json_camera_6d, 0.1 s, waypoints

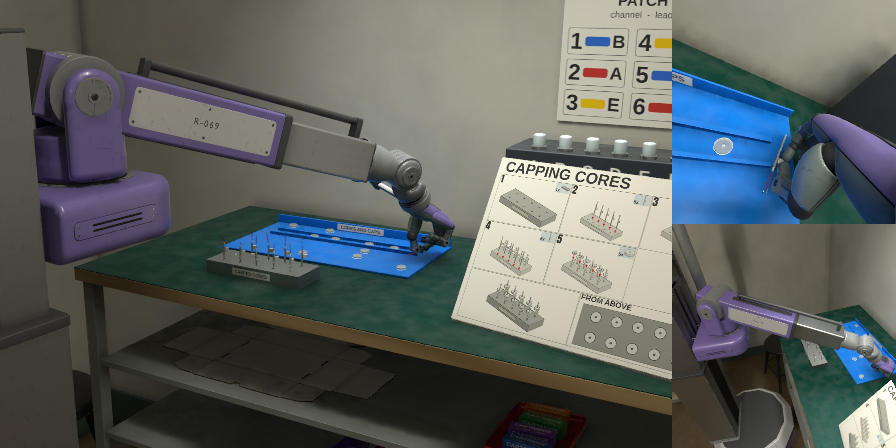R 188 64 1805, -9 94 32, 80 -12 58, 0, tips 18 38 104, 19 55 103, 6 33 78, -8 30 71, -17 31 62. Base. Camera 1341, 0 -97 -26
{"arm": {"position": [0.188, 0.064, 1.805], "rotation": [-0.588, -0.315, 0.745, 0.804, -0.121, 0.583], "gripper": 0.000, "thumb": [0.018, 0.038, 0.104], "index": [0.019, 0.055, 0.103], "middle": [0.006, 0.033, 0.078], "ring": [-0.008, 0.030, 0.071], "little": [-0.017, 0.031, 0.062]}, "base": [0.000, 0.000, 0.000]}

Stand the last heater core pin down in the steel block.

{"arm": {"position": [0.168, 0.060, 1.783], "rotation": [-0.605, -0.282, 0.745, 0.792, -0.314, 0.524], "gripper": 0.001, "thumb": [0.018, 0.040, 0.102], "index": [0.019, 0.052, 0.101], "middle": [0.006, 0.033, 0.079], "ring": [-0.009, 0.030, 0.071], "little": [-0.017, 0.031, 0.064]}, "base": [0.000, 0.000, 0.000]}
